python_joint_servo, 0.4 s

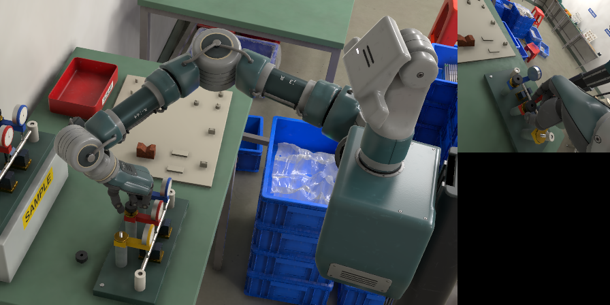R joints 96 11 -110 74 -66 109 20, 502 -35 127, 0 1 -100, -77 -64 -1, 16, tips 15 25 124, 15 69 125, 7 42 70, -10 41 61, -22 39 57. Torso joints 717. Base. Camera 115 884 1183, 16 -73 -67, -95 -29 10
arm.servo_j([1.683, 0.200, -1.917, 1.284, -1.145, 1.894, 0.347])
arm.gripper.move(0.016)
arm.move_thumb(0.015, 0.025, 0.124)
arm.move_index(0.015, 0.069, 0.125)
arm.move_middle(0.007, 0.042, 0.070)
arm.move_ring(-0.010, 0.041, 0.061)
arm.move_little(-0.022, 0.039, 0.057)
torso.move(0.717)
base.move(0.000, 0.000, 0.000)

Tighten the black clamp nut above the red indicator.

arm.servo_j([1.764, 0.210, -1.974, 1.601, -1.530, 1.831, -0.238])
arm.move_thumb(0.015, 0.026, 0.124)
arm.move_middle(0.007, 0.043, 0.072)
arm.move_ring(-0.010, 0.041, 0.064)
arm.move_little(-0.021, 0.039, 0.059)
